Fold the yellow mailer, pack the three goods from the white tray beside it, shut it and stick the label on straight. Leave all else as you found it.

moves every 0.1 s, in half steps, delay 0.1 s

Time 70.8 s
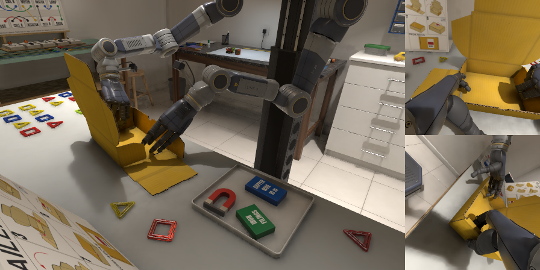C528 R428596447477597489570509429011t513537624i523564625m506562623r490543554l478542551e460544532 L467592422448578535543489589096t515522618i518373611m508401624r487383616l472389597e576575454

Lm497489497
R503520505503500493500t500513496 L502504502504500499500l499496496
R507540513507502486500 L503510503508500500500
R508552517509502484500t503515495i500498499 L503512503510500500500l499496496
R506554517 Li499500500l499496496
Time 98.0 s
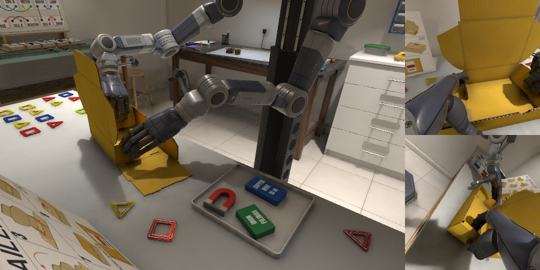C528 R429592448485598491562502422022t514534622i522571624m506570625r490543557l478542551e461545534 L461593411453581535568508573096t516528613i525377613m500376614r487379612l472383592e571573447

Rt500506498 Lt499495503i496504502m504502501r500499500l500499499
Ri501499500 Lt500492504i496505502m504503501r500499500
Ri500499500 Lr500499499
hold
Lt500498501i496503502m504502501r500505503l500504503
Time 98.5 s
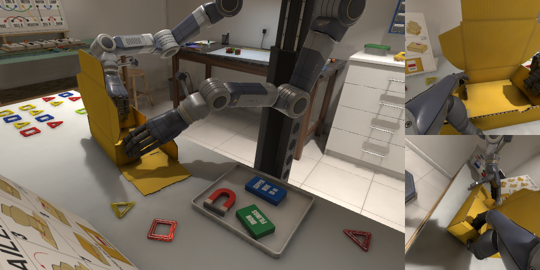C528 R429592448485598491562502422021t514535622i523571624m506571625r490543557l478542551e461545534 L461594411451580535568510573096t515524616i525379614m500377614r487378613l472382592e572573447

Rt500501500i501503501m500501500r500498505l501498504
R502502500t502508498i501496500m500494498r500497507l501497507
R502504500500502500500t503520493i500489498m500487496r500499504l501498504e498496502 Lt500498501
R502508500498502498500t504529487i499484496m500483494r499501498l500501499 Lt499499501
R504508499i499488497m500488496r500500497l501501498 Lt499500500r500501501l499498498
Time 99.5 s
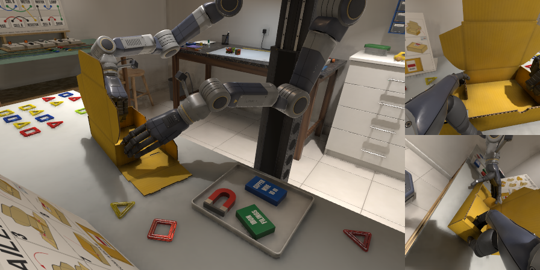C528 R428594449485598490561501421004t515542621i522561623m506561623r490542558l478541553e461545534 L461594411451580535568510573096t514524616i525378614m500377614r487380614l472384593e572573447

Rt504526486l500500499 Lm504502502
Rl500500499 Li496503501
Rt503526486
R505512497 Lt501501500
Li496502501
hold
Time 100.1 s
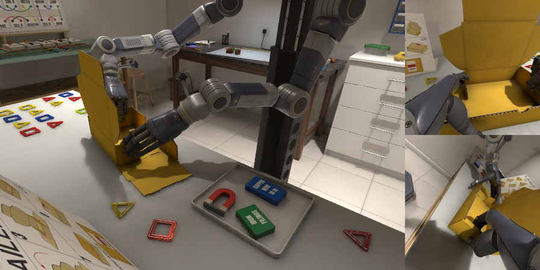C528 R428594449485598490562501421003t515542621i522561623m506560623r490543556l478542551e461545534 L461594411450580534568511573096t514525616i525379614m500377615r487385616l472388596e572573447

hold
R504518499t502522489i500494498m500492497
R504522501502502500500t501517492i500497499m500495498
R504528501t503513495
R502534502t502511497i500499500m499496499
R502542502504500499500t502509497i500499500m499497499
R503546503506500499500t502509497i500501500m500498500
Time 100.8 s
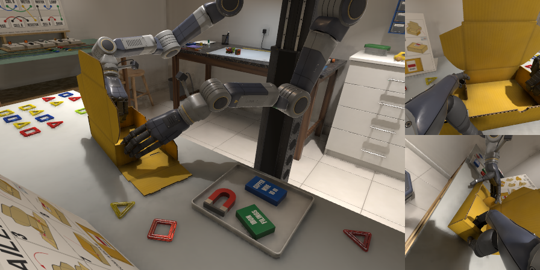C528 R428594449485598489561500421005t515541621i523561623m506560622r490543555l478542551e462546534 L461594411450580535568511573096t515526616i525378614m500376615r487385616l472388596e572573447

R501552506t502509497
R500556508t501508497m500499500
R500558510507502496500t501508497
R500556510i500501500
Lt500501499i496502501r500493496l499494495
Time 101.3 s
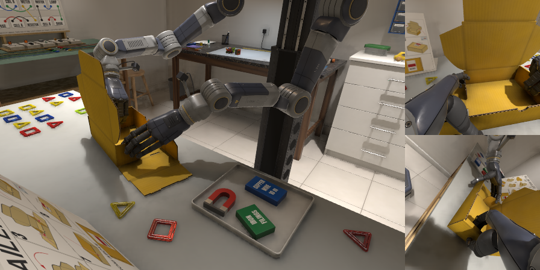C528 R428595449482598488561501421008t516538622i523562623m506560623r490543553l478542551e462547535 L462594411450580535568511573096t515526616i525378614m500375615r487385616l472388596e572573447

Lt500499500i496503502r500500501l500500501
Rt500506498m500500501r500500502 Lt500499500
R500556510508500492500t500502499m500500501r500500501
R499556513t500499500m500501500
R499556515t500499500i500502500m500502499r500500501
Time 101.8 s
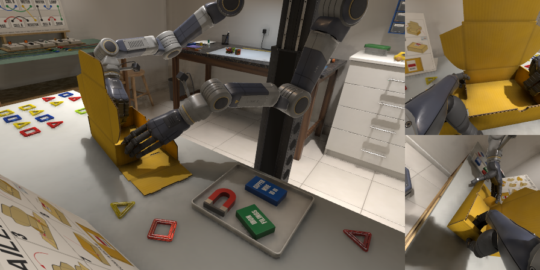C528 R428595448482598488561502421010t516536622i523563623m506560623r490543552l478542551e462547534 L462594411450580535568511573096t516525615i525378614m500375615r487384617l472388596e572573447

R497556515i500501500m500503499 Li496503501
R497556515509502494500i500498500m500502500r500500502
hold
Rt501506498
R494548518506504492500t501507498r500501504
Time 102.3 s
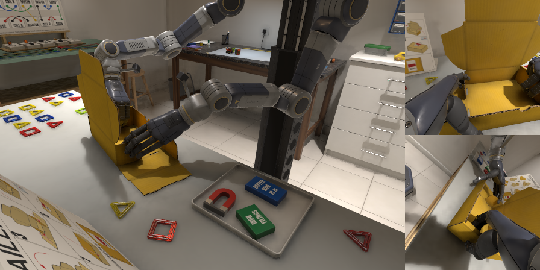C528 R429597448481598490562504421017t515530624i523562623m506563623r490542549l478542551e462547534 L462594411450579535568511573096t516525616i525379615m501376615r487385617l472388597e572573447

Rt501508498r500501505
Rt501509498r500501506
R496546517t501510498
R496540517t501511497r500502507
R497534515t501511497r500502507
R499528513t502511497r500502507 Lm503503501
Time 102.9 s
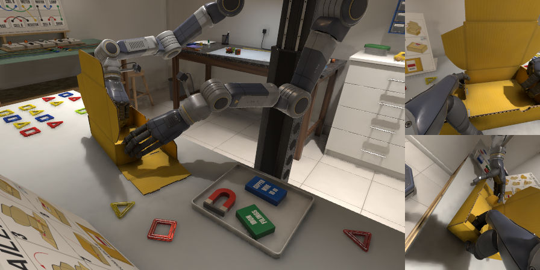C528 R429597448480598491561506421016t515531623i523561623m506563623r490542549l478542551e462547534 L461594411450579535568511573096t516525616i525379615m501376615r487385617l472388597e572573447

R501522512t502512496r500502507
R502518510r500502507
R502518508t502512496r500502506
R501516506
R501514506t503512496
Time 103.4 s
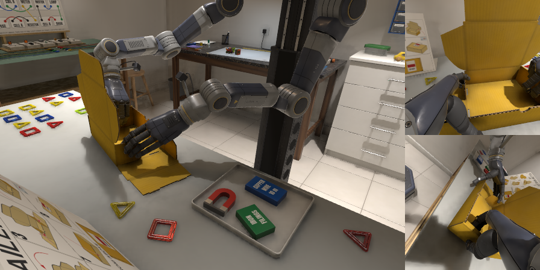C528 R429596449481598492561505421014t515533623i523561623m506563623r491544554l478542551e462547534 L461594411450580535568511573096t515525616i525379615m501377615r487385617l472388597e572573447

R503512503r499501504
R503510503r499500503
hold
Rt503511496r499499502
Rr500499501
hold
Rt501501500i501502502m500500502r500497513l501497509
R502512502503502497500t500496501i501501502r500497511
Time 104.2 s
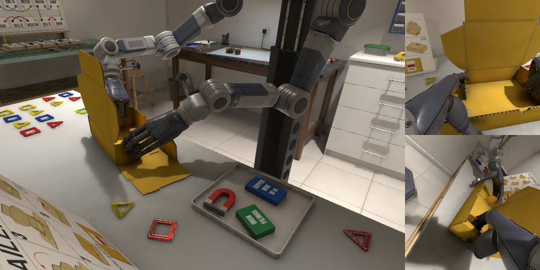C528 R429595449482598492561504421012t516535623i523561623m506563623r490544555l478542551e462547535 L461594411450580535568511573096t515525616i525379615m501377615r487385617l472388597e572573447

R502512502506502499500t499496502i501500502m500499502
R501518504506502501500t499497501i500496500m500497501
R499518504506502501500i500495500m500496500e496494499
R499520506508500500500i500494500m500495500r500500506
Ri500495500m500495500
